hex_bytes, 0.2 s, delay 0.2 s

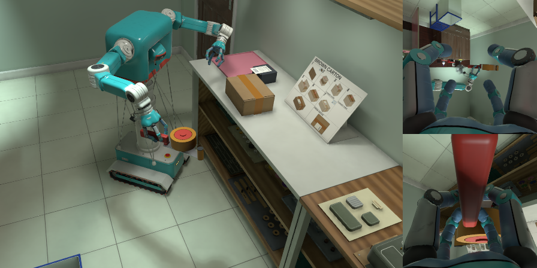R -156 934 1168, 39 91 -17, 87 -30 40, 26, tips 0 -19 123, 20 0 123, 0 21 123, -21 0 122. L 89 930 1881, -34 57 -75, 81 58 8, 66, tips 0 40 123, 40 0 123, 0 -39 124, -40 0 123. Base. Camera 1112, 1 61 79, 100 -2 0

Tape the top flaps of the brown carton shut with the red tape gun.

7FB7FA7FA7F77F17FFEAC8008008008008008008008008008008007F37FD801804800800800791800800800800800800800800800800800800737848692
